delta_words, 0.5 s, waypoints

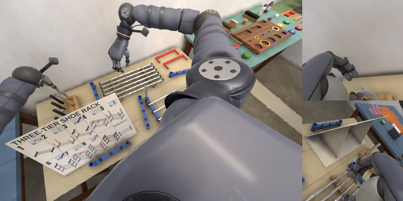R -141 431 416, 0 100 0, -58 0 -82, 32, tips 15 23 124, 24 70 125, 6 70 125, -10 40 66, -21 39 59. L -534 483 340, -11 99 12, 84 15 -52, 32, tips 15 -24 124, 24 -70 125, 6 -70 125, -10 -40 66, -21 -39 60. Base. Head -50 63. Camera 684, 0 89 45, 100 0 0

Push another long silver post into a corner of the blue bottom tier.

R right 0t500500500i500501500m500500500r500500500l499500499 L down 5 tipaway 0 close 1t500500500i500500500r500500500l501501500 B500500500
